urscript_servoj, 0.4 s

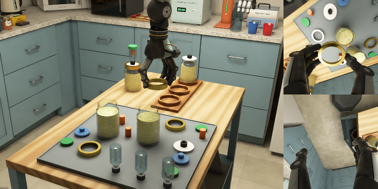R joints -36 135 38 111 -69 29 55, 492 -320 333, 0 0 -100, 0 100 0, 126, tips 0 -75 145, 23 74 147, 0 74 147, -23 74 147. L joints 113 73 -120 91 -82 6 -3, 476 519 202, -1 0 -100, 35 94 0, 68, tips 0 46 144, 23 -34 146, 0 -40 146, -23 -32 146. Torso joints 840. Base. Camera -106 1401 615, 54 -74 -40, -80 -60 1
servoj([-0.6355, 2.3529, 0.6617, 1.9400, -1.2024, 0.5072, 0.9541]) # right
rq_move(0) # right
set_thumb([0.000, -0.075, 0.145]) # right
set_index([0.023, 0.074, 0.147]) # right
set_middle([0.000, 0.074, 0.147]) # right
set_ring([-0.023, 0.074, 0.147]) # right
servoj([1.9639, 1.2670, -2.0880, 1.5928, -1.4306, 0.1115, -0.0496]) # left
rq_move(118) # left
set_thumb([0.000, 0.046, 0.144]) # left
set_index([0.023, -0.034, 0.146]) # left
set_middle([0.000, -0.040, 0.146]) # left
set_ring([-0.023, -0.032, 0.146]) # left
set_torso([0.840])
set_base([0.000, 0.000, 0.0000])

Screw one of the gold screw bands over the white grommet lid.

servoj([-0.6351, 2.3505, 0.6614, 1.9424, -1.2019, 0.5057, 0.9548]) # right
servoj([1.9225, 1.0636, -2.0777, 1.6761, -1.3554, 0.1498, 0.5840]) # left
rq_move(147) # left
set_thumb([0.000, 0.020, 0.141]) # left
set_index([0.023, -0.019, 0.143]) # left
set_middle([0.000, -0.026, 0.144]) # left
set_ring([-0.023, -0.018, 0.143]) # left
set_base([0.000, 0.000, 0.0001])
